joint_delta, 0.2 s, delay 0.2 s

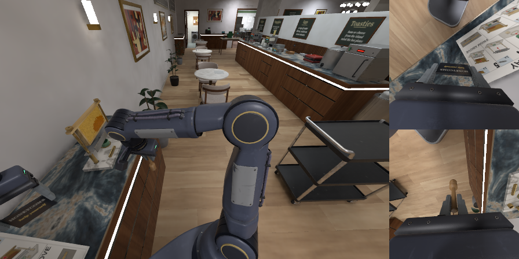R joints -32 22 8 94 -34 78 88, 426 -63 253, 20 -17 -97, 63 77 0, 14. L joints -68 4 -62 92 -16 88 27, 381 263 304, 0 1 -100, -35 94 1, 79. Torso joints 583. Base. Camera 44 -44 686, 65 -40 -65, -53 -85 0

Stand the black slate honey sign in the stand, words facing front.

R500500500500500500500486 L578643573596614315387490 B500500500
